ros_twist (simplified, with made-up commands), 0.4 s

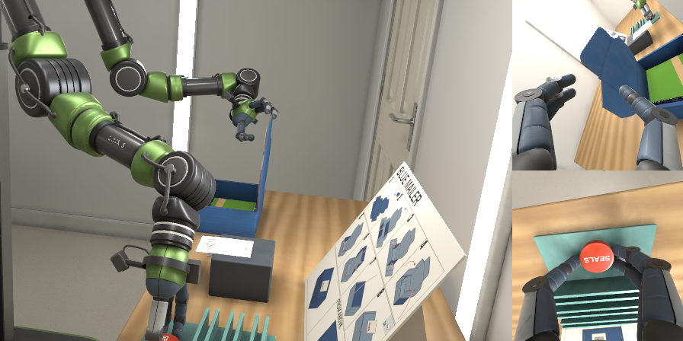R 557 -585 25, 0 2 -100, 3 100 2, 46, tips 0 -34 146, 12 29 147, -12 29 147. L 610 156 216, 46 -88 -7, -54 -21 -82, 63, tips 0 41 145, 12 -39 147, -12 -40 147. Base. Camera 722 -1307 503, -7 96 -27, 99 10 9

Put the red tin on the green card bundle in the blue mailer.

right_twist: {linear: {x: 0.000, y: 0.000, z: 0.000}, angular: {x: 0.00, y: 0.00, z: 0.00}}
right_gripper: {position: 0.026}
right_thumb: {thumb_x: 0.000, thumb_y: 0.027, thumb_z: -0.007}
right_index: {index_x: 0.000, index_y: -0.020, index_z: -0.007}
right_middle: {middle_x: 0.000, middle_y: -0.023, middle_z: -0.007}
left_twist: {linear: {x: 0.000, y: 0.000, z: 0.000}, angular: {x: 0.00, y: 0.00, z: 0.00}}
left_gripper: {position: 0.063}
left_thumb: {thumb_x: 0.000, thumb_y: 0.000, thumb_z: 0.000}
left_index: {index_x: 0.000, index_y: 0.000, index_z: 0.000}
left_middle: {middle_x: 0.000, middle_y: 0.000, middle_z: 0.000}
cmd_vel: {linear: {x: 0.000, y: 0.000}, angular: {z: 0.000}}
